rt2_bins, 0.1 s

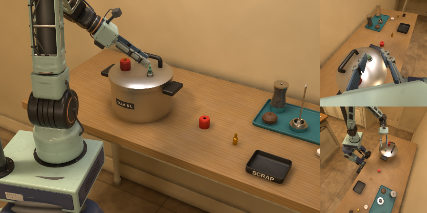R 432 -138 239, 19 -74 -64, -93 -34 12, 50. Camera -884 -498 919, 82 19 -54, 22 -98 -1

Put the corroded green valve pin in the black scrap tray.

0 130 128 125 125 123 131 163
